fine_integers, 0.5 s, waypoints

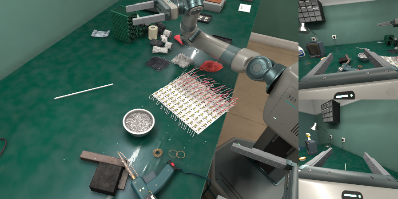R 529 -595 1209, 96 -28 -7, -28 -96 -8, 128. L 622 42 1111, 51 -86 -7, -86 -51 5, 128. Camera 893 112 1575, -36 -58 -73, -85 52 1
52938,-59544,120917,21676,-3956,20415,12800,62213,4154,111064,16677,-8989,15124,12800

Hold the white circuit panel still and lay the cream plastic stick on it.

53554,-59689,120117,21949,-3933,20072,12100,60757,2937,110664,16677,-8989,15124,11800
